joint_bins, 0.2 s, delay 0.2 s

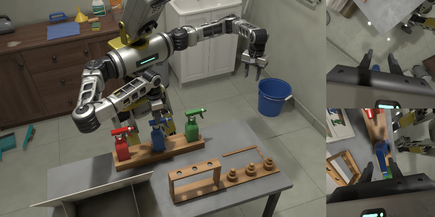R joints 92 35 -83 132 -83 95 26, 288 -87 242, 0 0 -100, -95 31 0, 44. L joints 88 82 -73 108 94 -104 -45, 369 411 279, 0 0 -100, -94 -33 0, 44. Torso joints 418. Base. Camera 1077 -529 1101, -64 39 -67, 57 82 -6

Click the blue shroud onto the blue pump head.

129 162 137 127 134 137 94 101 128 128 128 128 128 128 128 101 128 128 128 128
